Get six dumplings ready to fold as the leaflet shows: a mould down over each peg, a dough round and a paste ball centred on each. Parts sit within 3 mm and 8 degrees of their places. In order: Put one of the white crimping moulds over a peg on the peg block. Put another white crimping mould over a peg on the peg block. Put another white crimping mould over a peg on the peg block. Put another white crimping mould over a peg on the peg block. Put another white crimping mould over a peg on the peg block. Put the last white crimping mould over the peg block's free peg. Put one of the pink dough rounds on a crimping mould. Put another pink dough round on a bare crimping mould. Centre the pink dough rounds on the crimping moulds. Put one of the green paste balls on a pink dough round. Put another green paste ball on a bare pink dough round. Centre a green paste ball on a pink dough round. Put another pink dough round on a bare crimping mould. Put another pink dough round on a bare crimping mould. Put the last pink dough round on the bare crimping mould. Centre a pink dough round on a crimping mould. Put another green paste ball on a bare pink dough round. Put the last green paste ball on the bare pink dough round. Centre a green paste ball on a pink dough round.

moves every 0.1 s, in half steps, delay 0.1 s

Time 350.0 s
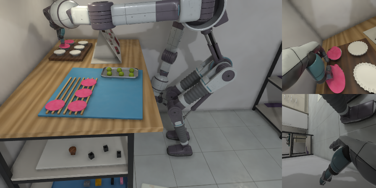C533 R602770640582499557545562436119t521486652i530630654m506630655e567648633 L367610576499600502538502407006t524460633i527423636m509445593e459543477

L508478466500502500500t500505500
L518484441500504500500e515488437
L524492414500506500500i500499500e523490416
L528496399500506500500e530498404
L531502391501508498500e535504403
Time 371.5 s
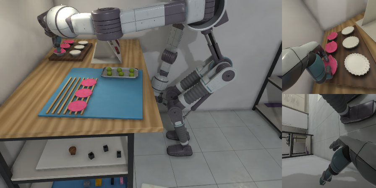C533 R602770640582500557545562436119t521486652i530630654m506630655e567648633 L373613541499600502542502409005t524460633i526423635m509446592e469545446

L503506499i500500501
L503498499
L501490498e498486499
L500482500t501501501
L500474500
L501464503t500499500
L496448507
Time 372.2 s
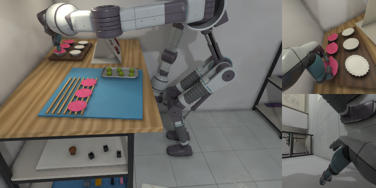C533 R602770640582499557545562436119t521486652i530630654m506630655e567648633 L373610541499600502542502409006t525461634i526423636m509446592e469543446

L490432517
L484424528e484460528
L477430540e481460542
L472440549e475468555
Re498500499 L471462550
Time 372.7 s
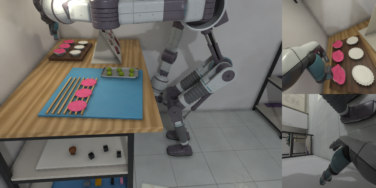C533 R602770640582499557545562436119t521486652i530630654m506630655e567648633 L370593547499600502542502409005t524460634i526423636m509446592e466535451

L475484543
L482494531
L488500516
hold
hold
